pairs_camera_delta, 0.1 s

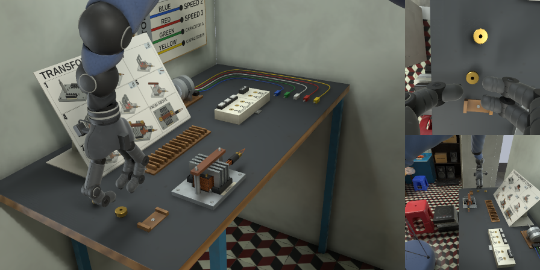R -178 126 890, 6 89 46, 53 -42 74, 26, tips 0 -25 159, 15 23 160, -15 23 160. Camera 1390, -5 -89 -46

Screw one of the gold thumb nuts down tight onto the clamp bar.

position x=+0 y=+20 z=+9 rotation rx=-0.3 ry=-1.1 rz=+0.1 grip=+1 thumb thumb_x=+0 thumb_y=-1 thumb_z=+0 index index_x=+0 index_y=+1 index_z=+0 middle middle_x=+0 middle_y=+0 middle_z=+0
